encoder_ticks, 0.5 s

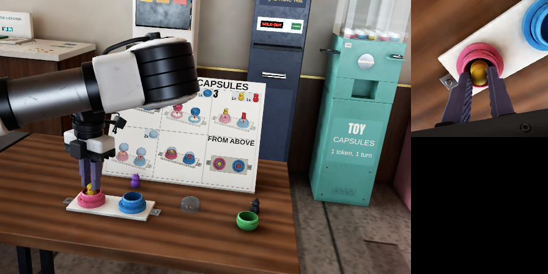R joints 57 104 -102 123 -85 73 67, 642 18 57, 0 0 -100, -5 -100 0, 19. Torso joints 627. Base. Camera -12 -558 497, 86 38 -35, 43 -90 6
2696,3227,887,3452,1083,2878,2811,19,627,0,0,2048

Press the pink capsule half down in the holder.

2692,3219,873,3450,1068,2870,2815,30,627,0,0,2048
